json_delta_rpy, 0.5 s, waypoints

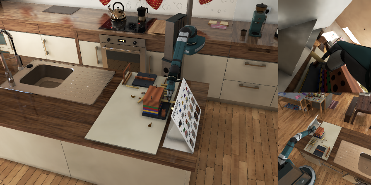R 333 -794 125, 12 -44 -89, 30 -84 46, 4, tips 16 32 124, 17 58 125, 7 45 62. Base. Camera 1035 -2024 1227, -50 63 -59, 80 61 -2

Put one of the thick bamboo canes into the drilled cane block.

{"arm": {"position": {"x": -15.1, "y": -6.5, "z": 0.0}, "rotation": {"roll": -0.3, "pitch": 0.3, "yaw": -1.2}, "grip": 0.00, "thumb": {"thumb_x": 1.0, "thumb_y": 9.3, "thumb_z": -2.7}, "index": {"index_x": 1.3, "index_y": -9.7, "index_z": -3.2}, "middle": {"middle_x": 0.0, "middle_y": 0.0, "middle_z": -0.1}}}
